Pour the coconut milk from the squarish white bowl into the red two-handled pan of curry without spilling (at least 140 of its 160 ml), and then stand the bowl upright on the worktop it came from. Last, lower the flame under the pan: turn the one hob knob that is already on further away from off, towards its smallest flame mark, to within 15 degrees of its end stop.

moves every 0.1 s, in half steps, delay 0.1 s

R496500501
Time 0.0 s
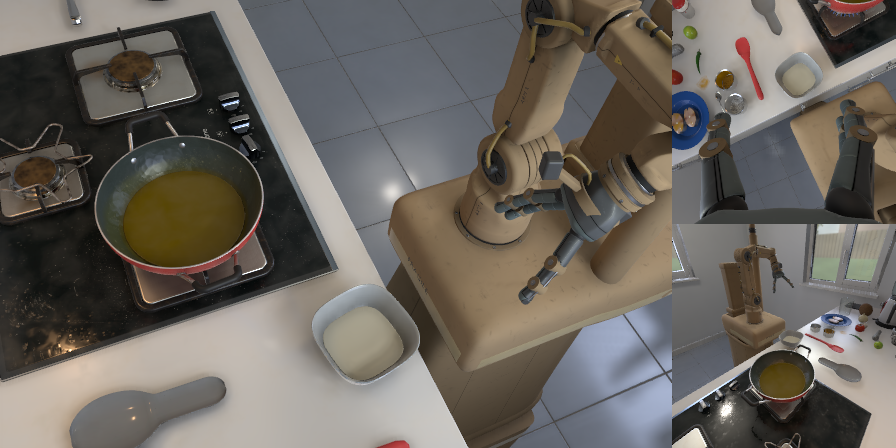C556 R561656348440579491501512599106t500437622i510562623m490562623e570613401

R494506499504498499500t500501500i500499500m500499500
R489518494511498496500t500508503i500494502m500494502
R484530491521496494500t500502500i500498500m500498500
R479540488527494493500t500504499i500495499m500496499
R477546486531492492500t500507498i500492499m500492499
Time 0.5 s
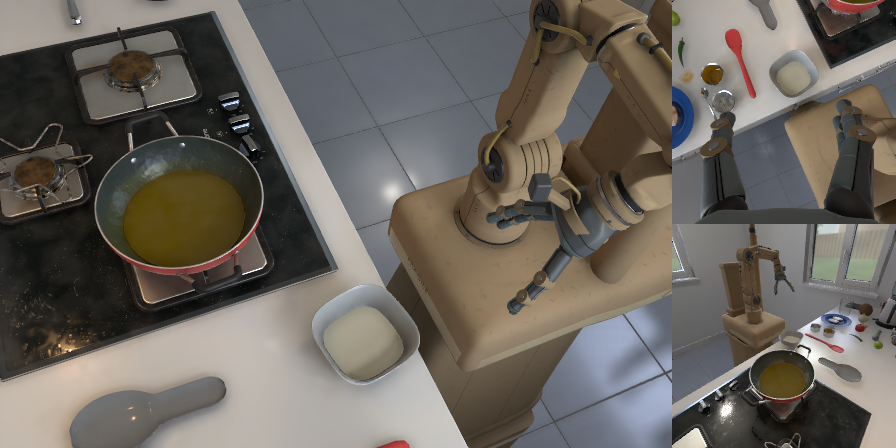C556 R559661347442582499499500600104t500441624i510559624m490559624e572613398

R475548485531492490500t500509500i500494500m500494500
R475548485531492490500t500511502i500493502m500492502
R475550485531492490500t500498500i500499500m500499500
R473550485531492490500t500502499i500494499m500494499
R471550485531490490500t500506499i500492499m500492499
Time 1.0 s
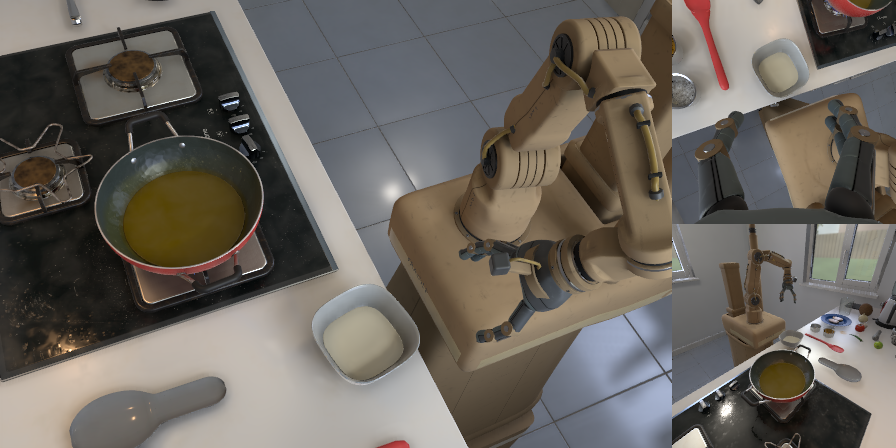C556 R552676342450583523490467594087t500448623i510550624m490550624e574615380

R471552485529490490500t500509499i500491499m500491499
R471554485529490490500t500509500i500489500m500489500
R473554487531490490500t500507500i500489500m500489500
R475554489528490488500t500506500i500488500m500488500
R475556489528490488500t500506500i500488500m500488500
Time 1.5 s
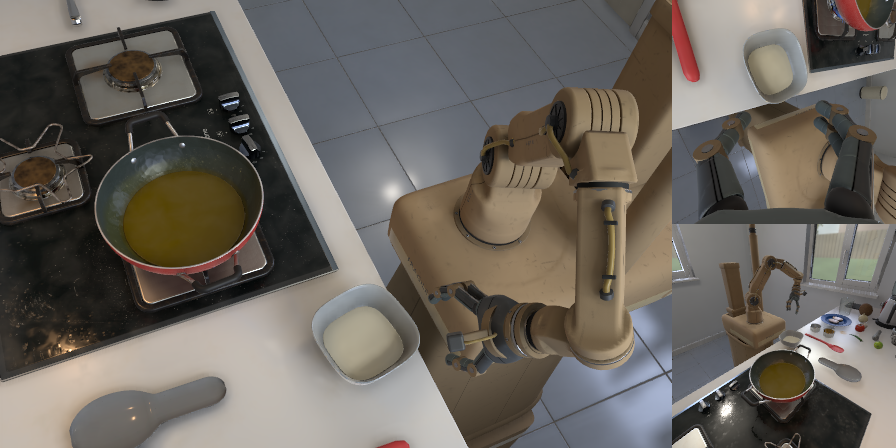C556 R545691338455578543477443579060t500460623i510535623m490535623e571624362

R474558491529490490500t500507500i500489500m500489500
R472558491529490490500t500507500i500495500m500495500
R468558492529490490500t500508500i500495500m500495500
R468554494523492491500t500510500
R471542496515494493500t500508498i500491498m500491498
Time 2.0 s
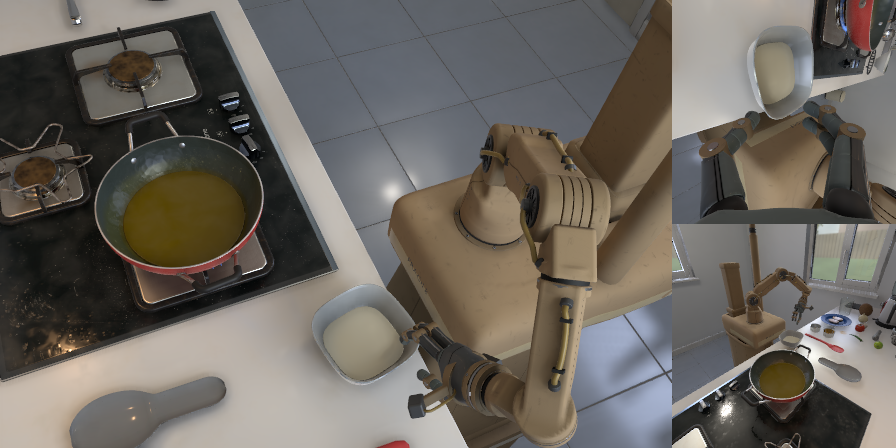C556 R537707336458568560465426558040t500470623i510525623m490525623e566640347

R479526498509494496500t500502500i500499500m500499500
Rt500504499i500498499m500498499
Rt500501501i500503501m500503501
hold
hold
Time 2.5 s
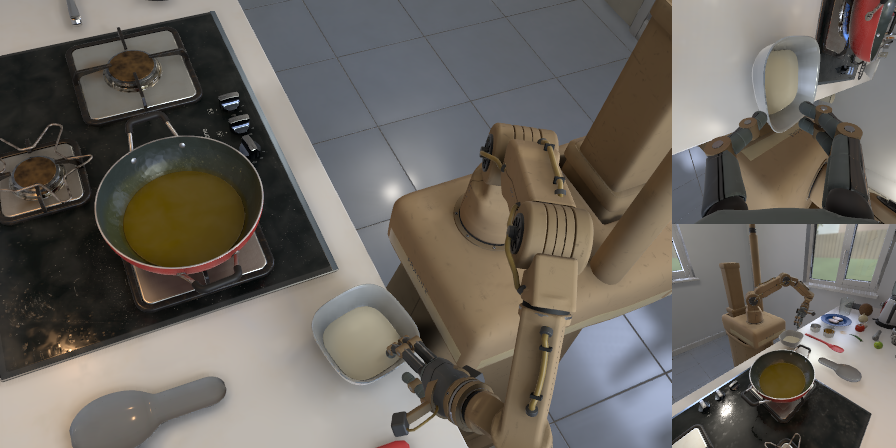C556 R535711336457566562462425554033t500475623i510523623m490523623e565644345

Ri500501500m500501500
R496500503
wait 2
R496502503t500502500i500499500m500499500
R495520503500502500500t500504499i500498500m500498500
R491542506500504500500t500508498i500495499m500495499
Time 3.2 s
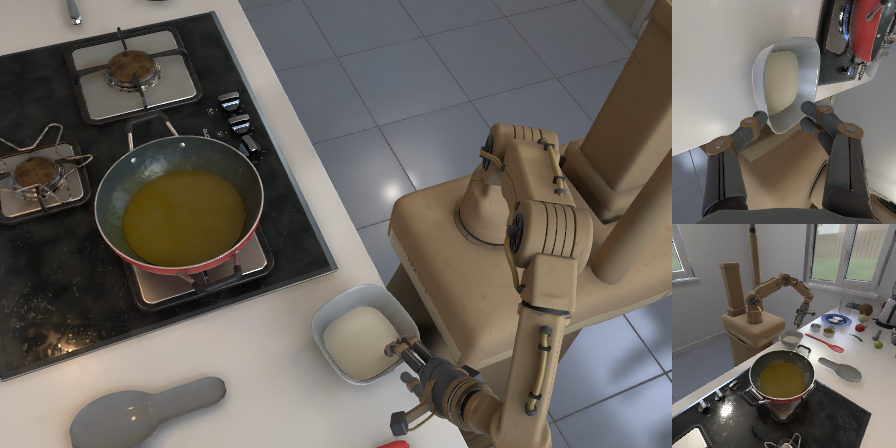C556 R534711336457566562463425554033t500476623i510523623m490523623e565644345

R491550508t500505500i500495500m500495500
R492548510t500504500i500495500m500495500
R494540509t500503500i500496500m500496500
R495530507t500501500i500499500m500499500
R497516505t500507498i500495499m500495499
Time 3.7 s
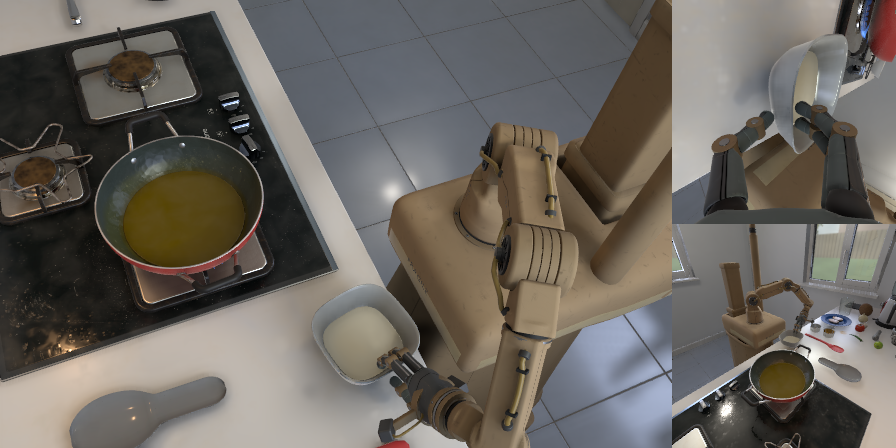C556 R533724338458565563464424554020t500483622i510517623m490517623e563652342

Rt500501500i500498500m500498500
Rt500504499i500497499m500497499
Rt500508497i500493498m500493498
Rt500503501i500496501m500496501
Rm500497501
Rt500500502i500498501m500498501
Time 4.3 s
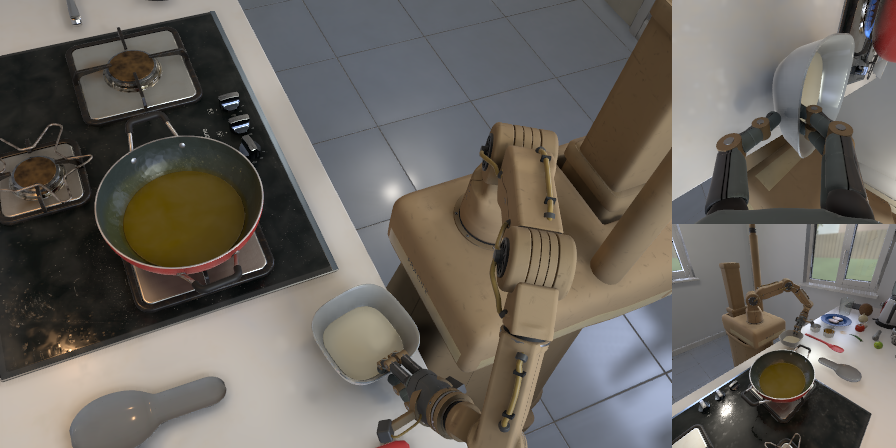C556 R533725338458566563464425555007t500490621i510512623m490512623e563652342

Rt500503501i500495500m500495500
Rt500504500i500494500m500495500
Rt500504500i500499500m500499500
Rt500502499i500498499m500498499
Rt500510495i500491496m500491496
Rt500517491i500485493m500485493
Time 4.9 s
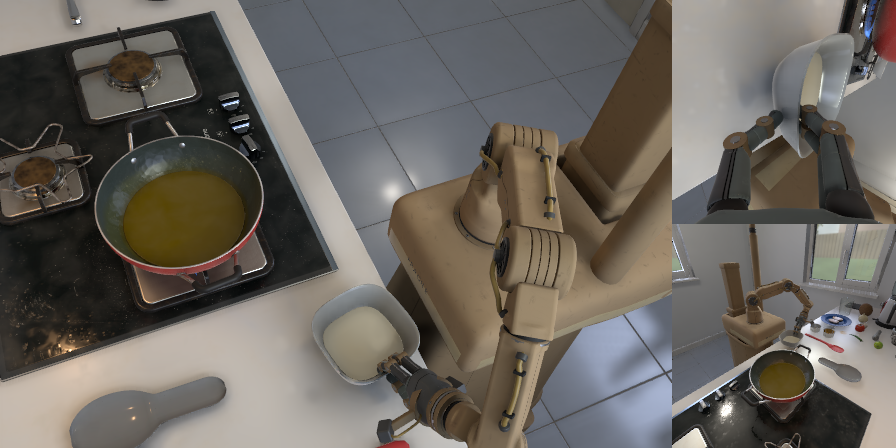C556 R533725338458566563464425555003t500492622i510510624m490510624e563652342

Rt500520488i500482491m500482491
hold
Ri500483491
hold
hold
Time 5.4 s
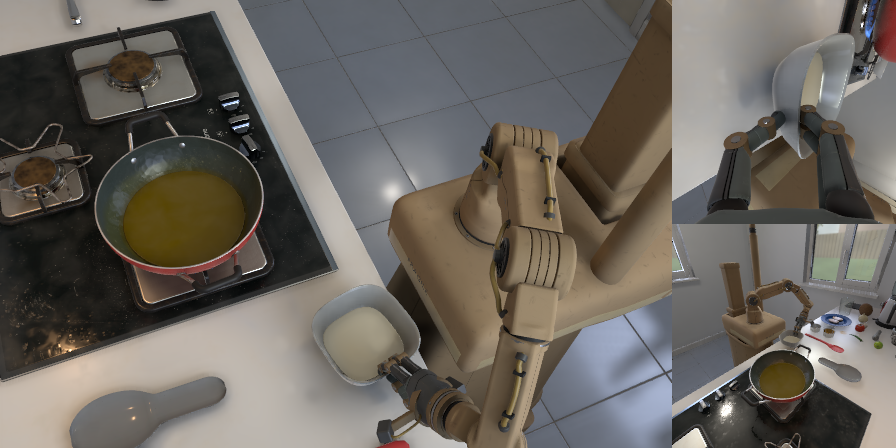C556 R533725338458566563463425555000t500495621i510508623m490508623e563652342

R496486503
R497472505
R497456505
R495442507
R495434507
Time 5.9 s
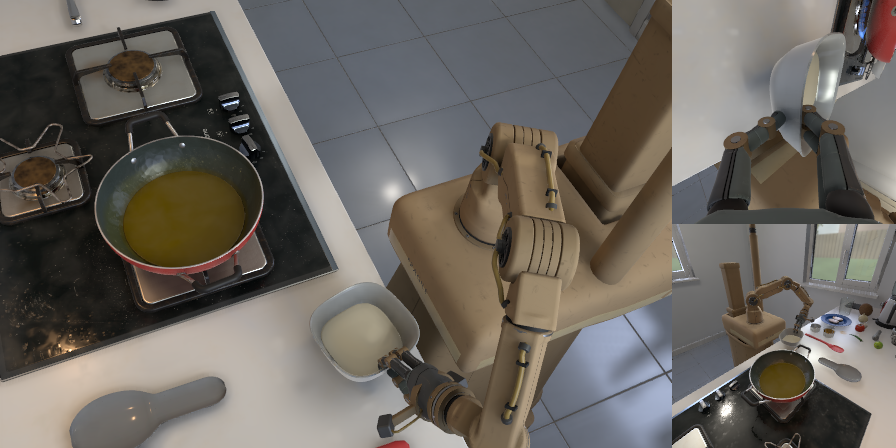C556 R532719338458566562463425555000t500495621i510508623m490508623e563648344

R495434507
R497446507
R497462507
R497480505t500517490i500482491m500482491
R498494502
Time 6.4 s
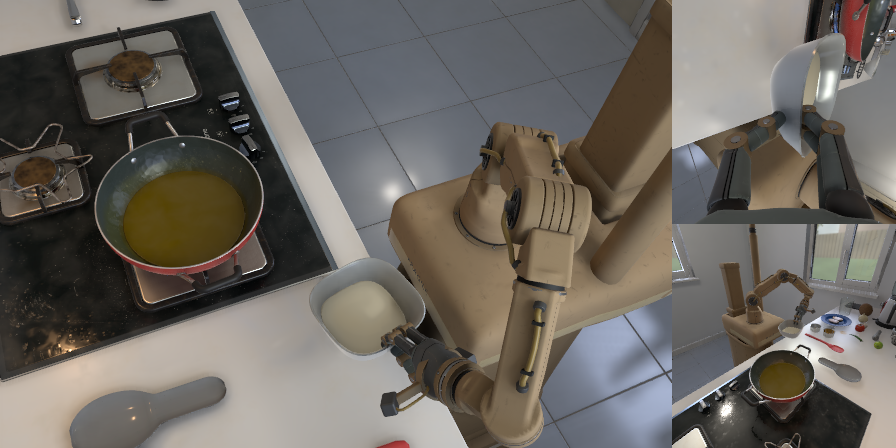C556 R532704339459566562463425555000t500495621i510508623m490508623e563638349

hold
R498502502
hold
R493494505502498502500
R469470520503484504500
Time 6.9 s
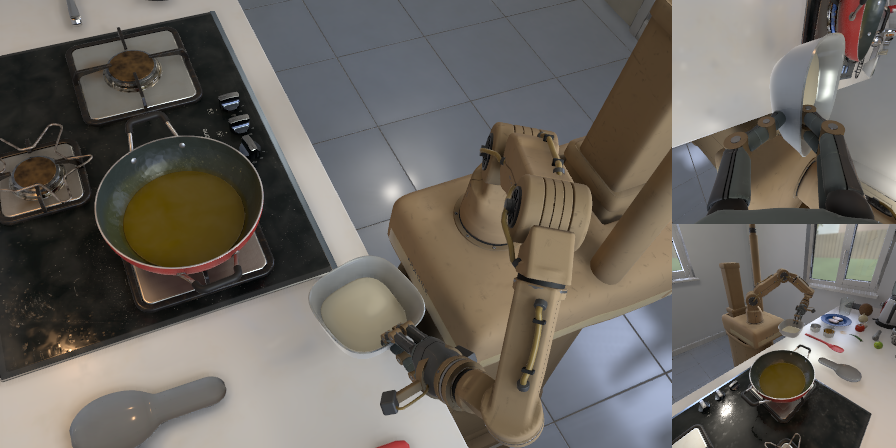C556 R531704339458566563463425555000t500495621i510508623m490508623e563638349

R442444536501470504500
R432432546502464502500
R432432548502462502500
R429436543502464502500
R424444540500466502500
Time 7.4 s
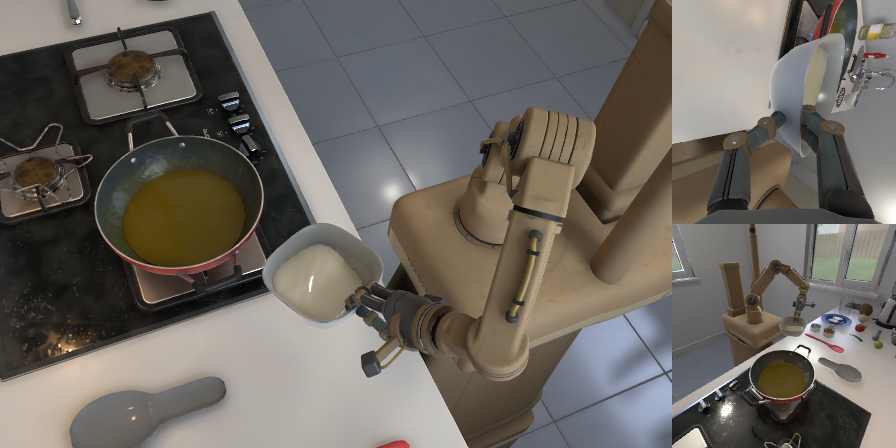C556 R517690348443565550451424544000t500494621i510508623m490508623e562624363

R420454536495470503500
R414464531487474505500
R414472527482476504500
R416480527478480502500
R422486526474486503500
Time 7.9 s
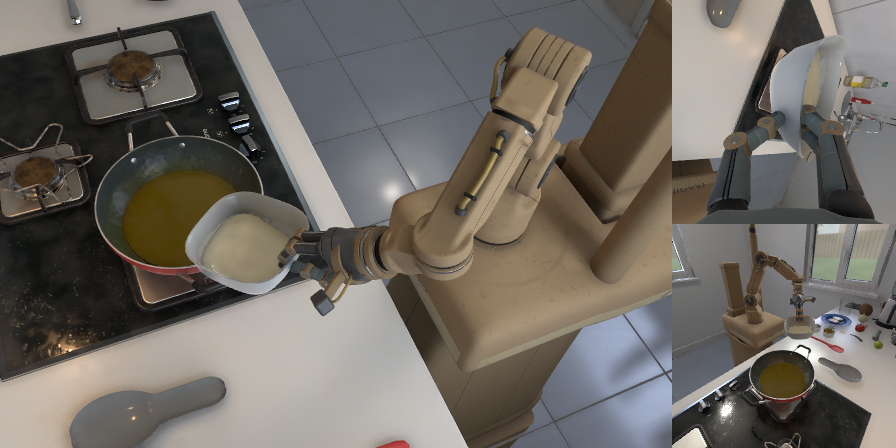C556 R495679357432568527441427536000t500494621i510508623m490508623e561616380

R429490524470490502500
R439496520467492500500t500517491i500481489
R448502516467496500500
R458506514467502500500
R464506513469504500500
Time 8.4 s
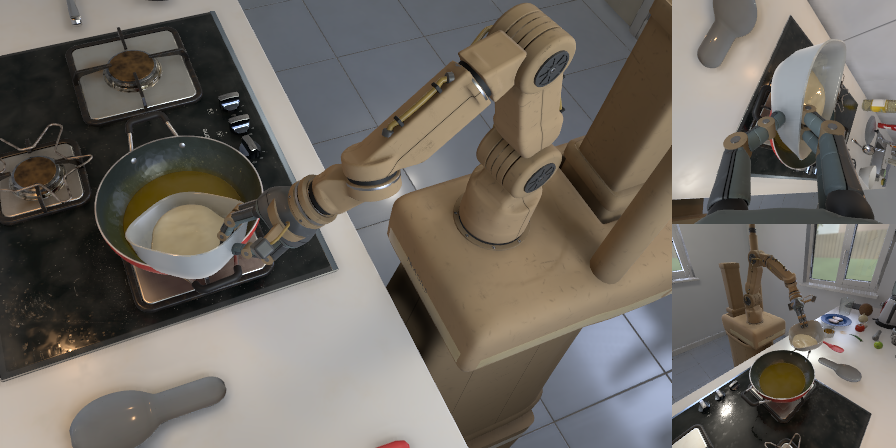C556 R476678362431573498437442552000t500494621i510508624m490507623e556616387

R468504513469506500500
R472504512471510500500
R474502513475510499500
R478500513480510500500
R482498512480510500500
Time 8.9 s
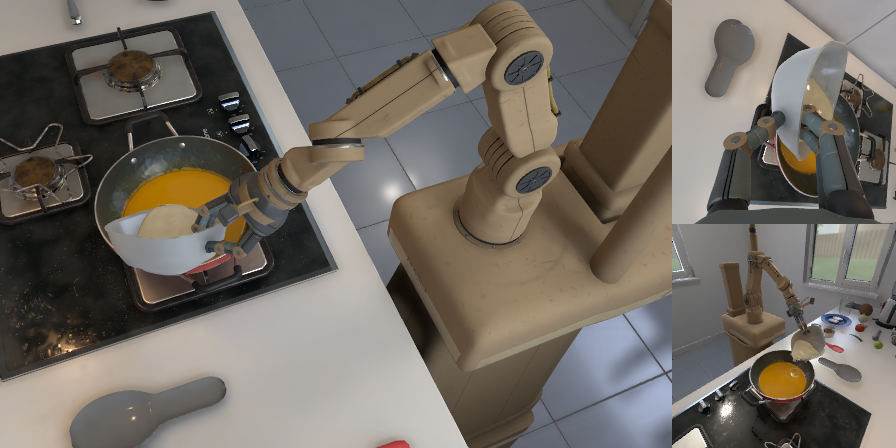C556 R468680364432572484441459570000t500494621i510508624m490507623e552617389

R485496509481508498500
R487498509483506497500
R487498509481506498500
R487498507481506498500
R485498507479508498500i500480488
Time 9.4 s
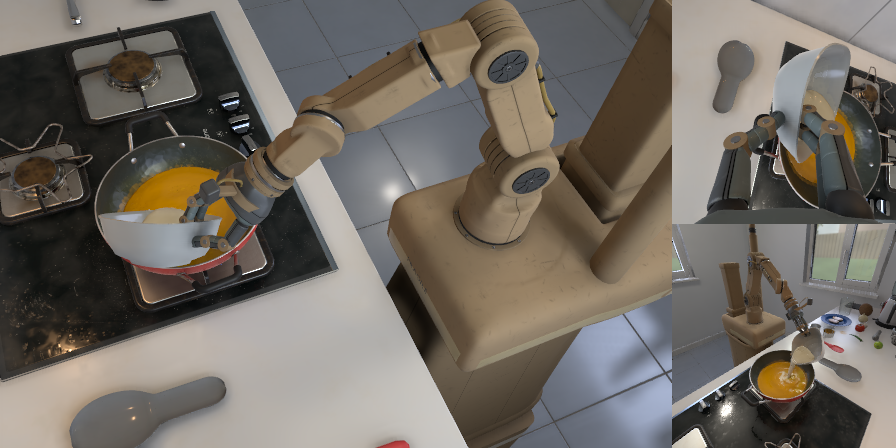C556 R465680366433570477445473579000t500494621i510508624m490506623e550618390

R483498507479508498500
R483496507479506498500
R484496509478504500500
R486496511478504500500
R488494511478504502500i500481489m500486492
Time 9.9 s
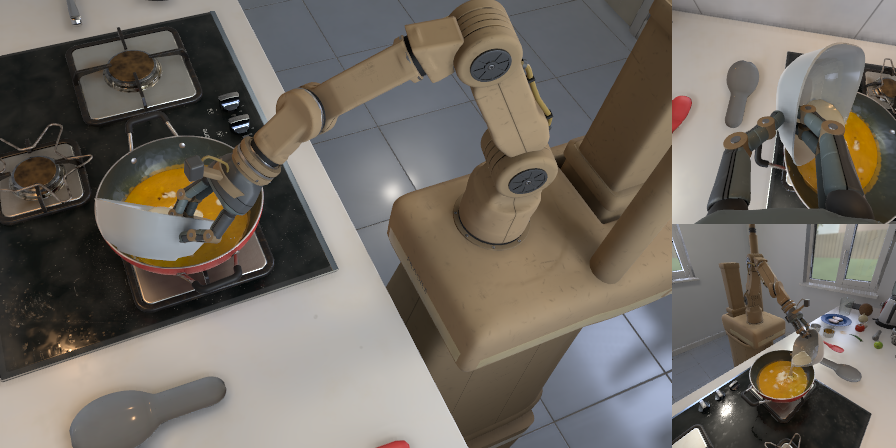C556 R461679367433566467450491586000t500494621i510508623m490505622e547619392

R490492510478502502500
R494492511478500504500
R496492511481498506500
R496494513481496506500m500488494
R498496513479496506500
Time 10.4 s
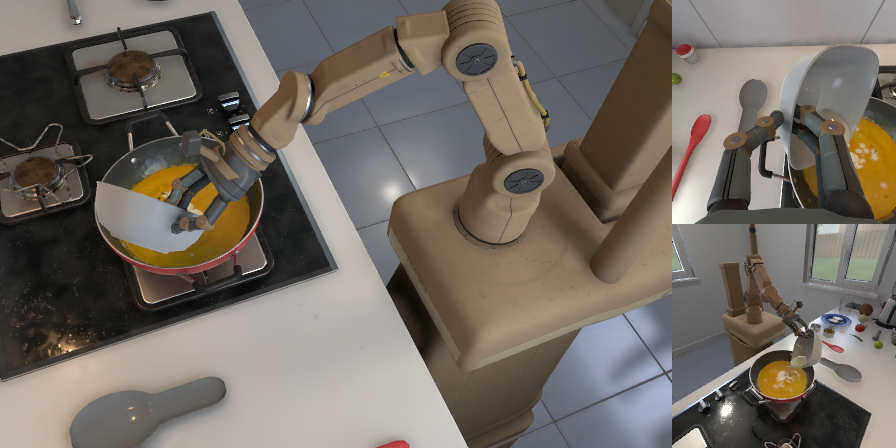C556 R459677370431556455450508587000t500493621i510507623m490505621e545620396

R501496514477496509500
R501494516478496511500
R502494520478498513500
R502496520476498513500
R502494520474500513500
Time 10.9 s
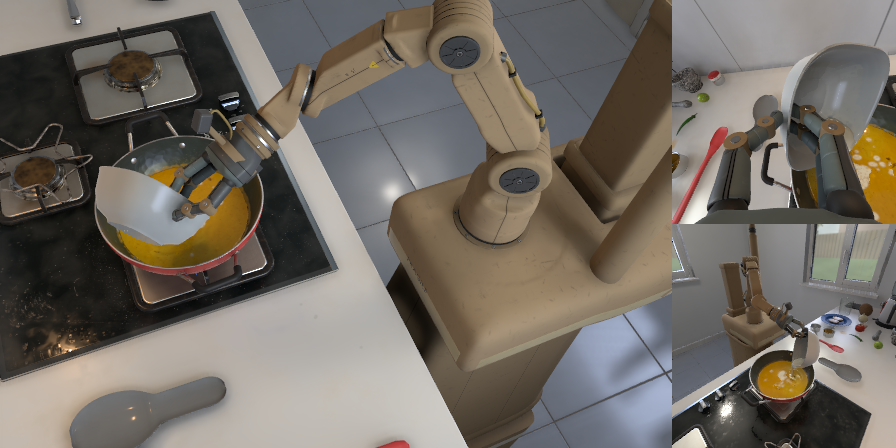C556 R459675374428537441446523581000t500493622i510507622m490505621e541622401

R502496520474502513500
R502494518476502515500
R502494518476504515500
R502494518476506515500t500519489m500489495
R501496516480506514500
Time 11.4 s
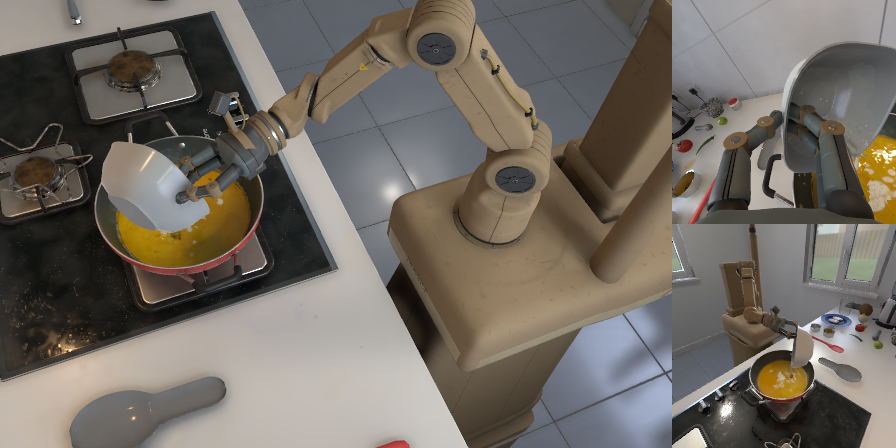C556 R460673379424515437444533576000t500493622i510506622m490504621e537626405

R502496512484504511500
R502496510489504506500
R499498506495502503500
hold
hold
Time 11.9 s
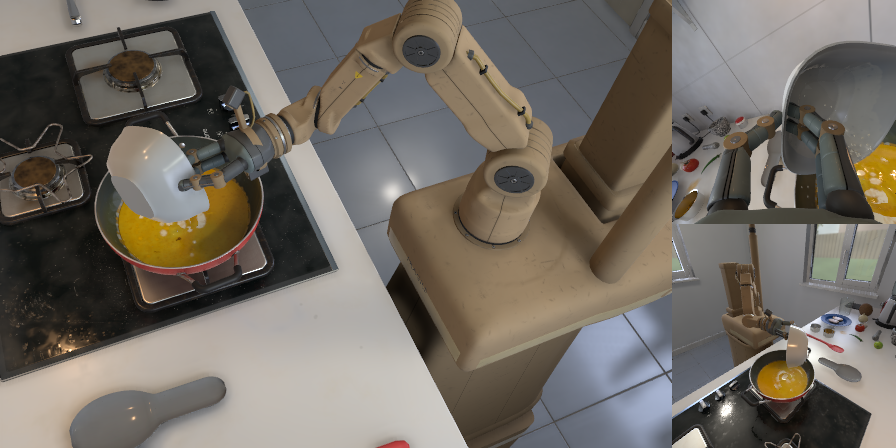C556 R460672382420500439444538573000t500493622i510506622m490504621e534629407

Ri500483491m500490496
hold
hold
hold
hold
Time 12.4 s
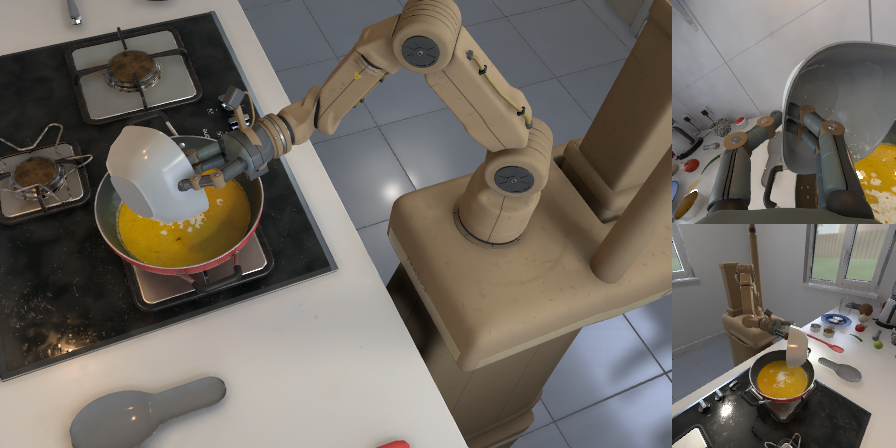C556 R460672382421500439444538573000t500493622i510506622m490504621e534629407

hold
Rt500520488
hold
R502498498506496499500
R507492495517490493500
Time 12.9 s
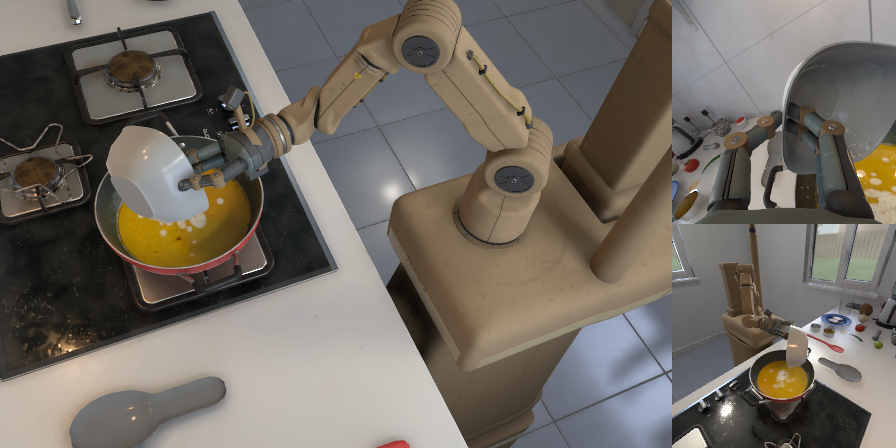C556 R460672382421500439444538573000t500493622i510506622m490504621e534629407

R514486489526486489500
R519480482536482487500
R524478477542480486500
R528478476548480484500
R531480473550482486500
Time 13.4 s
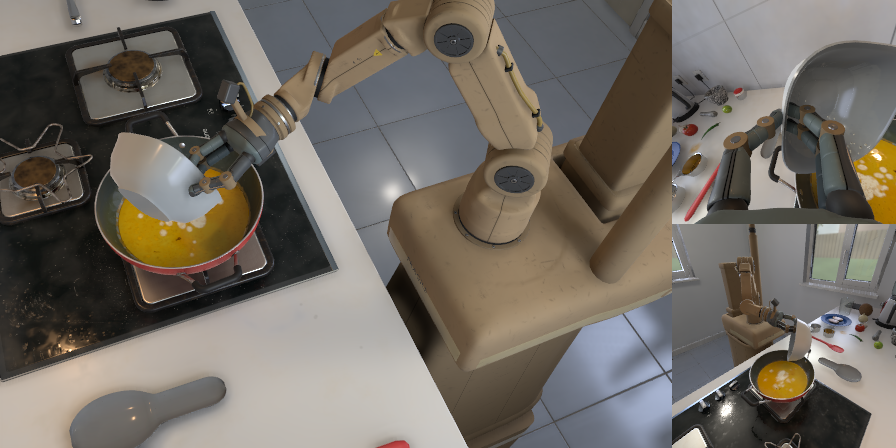C556 R465669377431526432437524574000t500493622i510506622m490504621e544621404

R536480468551486488500
R540482464551486490500
R543486459550486494500
R544490456549488498500
R544494456545488501500
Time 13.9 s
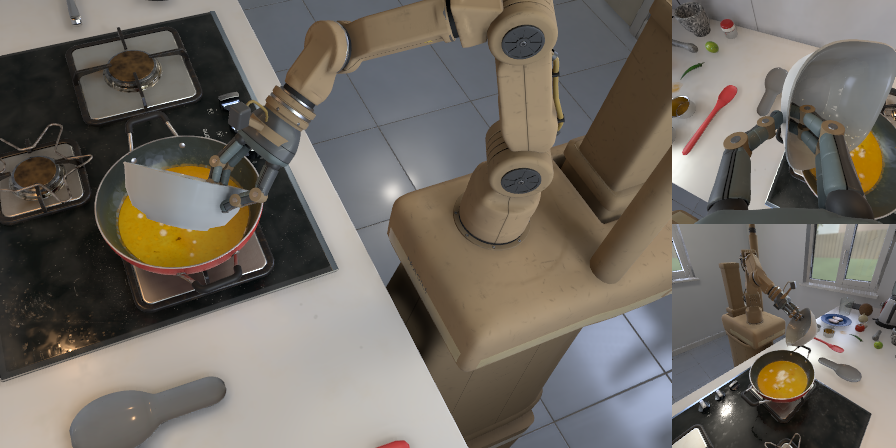C556 R477664367445565448427492568000t500493621i510506622m490505622e562614395

R542498457541488502500
R540504457540488504500
R540512457538486507500
R540522457536486507500
R539530460534488507500
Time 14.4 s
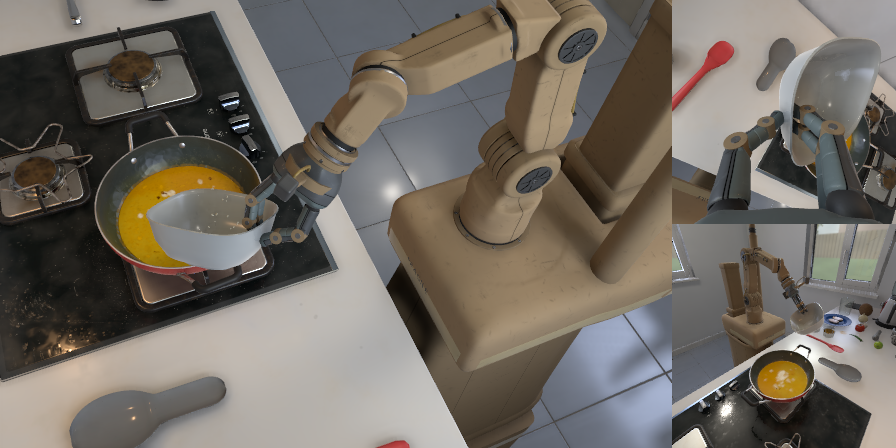C556 R488665356446578469422466552000t500494621i510507622m490506622e568613394

R537536462532490508500
R538544464528492509500
R538552468526494509500
R539558470524498507500
R537564472520502506500
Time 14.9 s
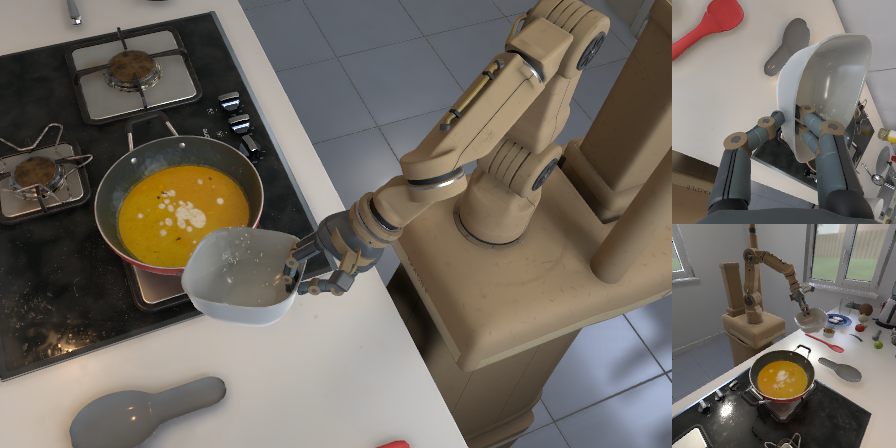C556 R500676345441580488422447532000t500494621i510507622m490507623e567613390

R538568474516508507500m500486493
R540570478511514506500
R545574479509522502500
R550580484506532501500
R555582491506542499500
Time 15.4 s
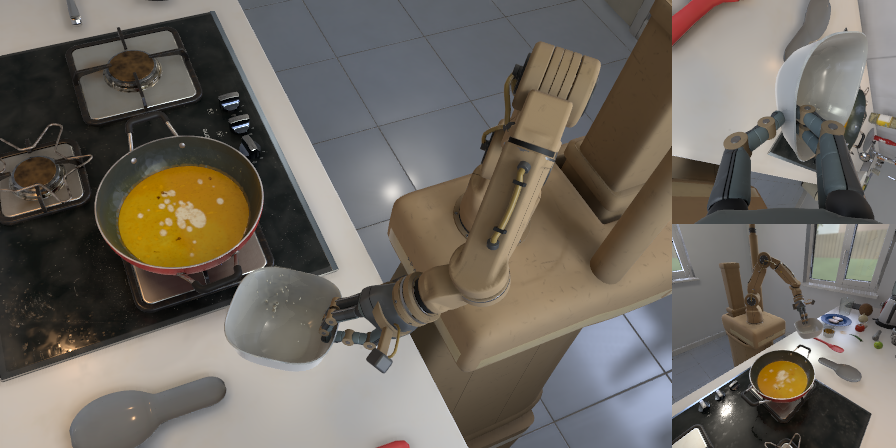C556 R513698337436576509430437533000t500494621i510507622m490507623e563621368

R560580496505548497500
R564576502507550496500
R564566504511550496500
R550552504509540494500
R523536504503520495500
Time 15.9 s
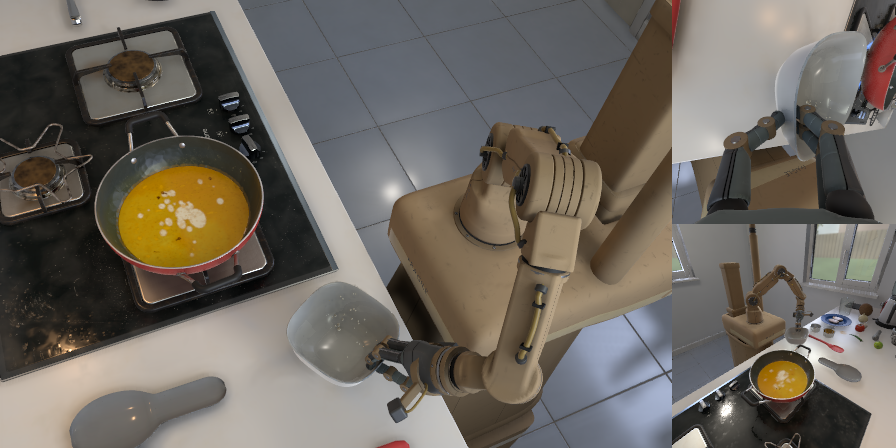C556 R529717337447575540448434554000t500494621i510507622m490507623e565635351

R504524501
R498516500500500498500
R496512501
R498508502
R498506502t500511495i500490496m500492497
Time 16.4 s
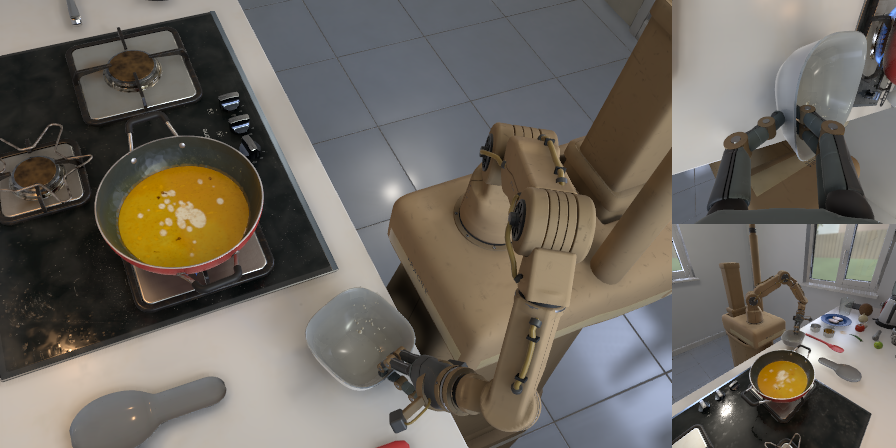C556 R533724338452575546451434557000t500494621i510507622m490507623e565641347

Rt500501500i500499500m500499500
Rt500499500i500501500m500501500
Rt500498500i500501500m500501500
Rt500498499i500502499m500501499
Rt500497499i500502499m500502499
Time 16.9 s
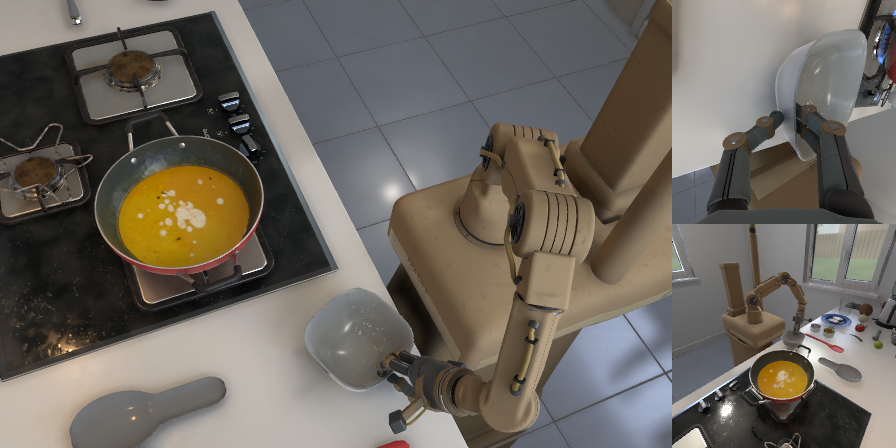C556 R533725338452575545451434557002t500493621i510509623m490509624e565641347

Rt500491500i500508499m500509499
Rt500487501i500512500m500513499
Ri500510501m500510500
Rt500493501
hold
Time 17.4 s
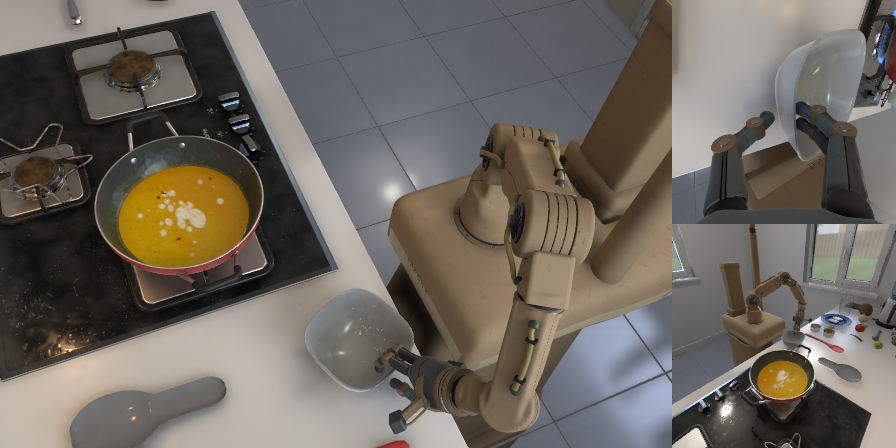C556 R533725338452575545451434557023t500481622i510518623m490519623e565641347

hold
Rt500499500i500501500
hold
hold
R500474500t500497500i500503500m500503500
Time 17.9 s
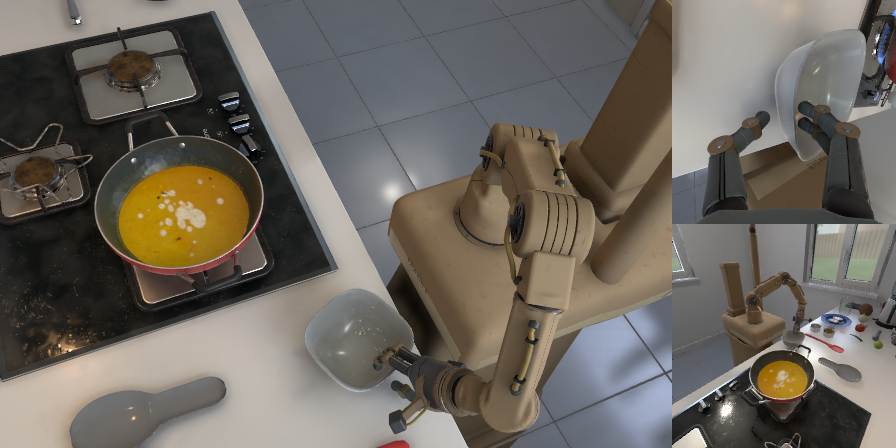C556 R533725338452575545451434557028t500478622i510521623m490521623e565641347

R500446500
R495432513496508501500t500498500i500502500m500502500
R484430532490518502500
R472440553488526502500
R463456569486532503500
